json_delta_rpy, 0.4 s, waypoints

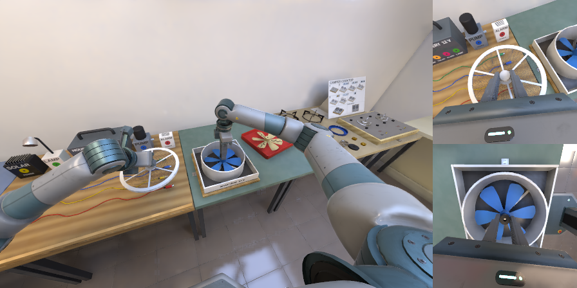R 632 -228 78, 0 0 -100, -99 15 0, 29. L 612 113 156, 60 -14 -78, -23 -97 0, 31. Camera 137 -27 611, 72 -24 -65, -32 -95 0

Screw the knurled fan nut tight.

{"right": {"position": {"x": 0.6, "y": -0.9, "z": 1.1}, "rotation": {"roll": 0.0, "pitch": 0.0, "yaw": -4.2}, "grip": 0.30}, "left": {"position": {"x": -0.4, "y": -0.5, "z": 0.3}, "rotation": {"roll": 0.1, "pitch": 0.1, "yaw": -0.4}, "grip": 0.16}}
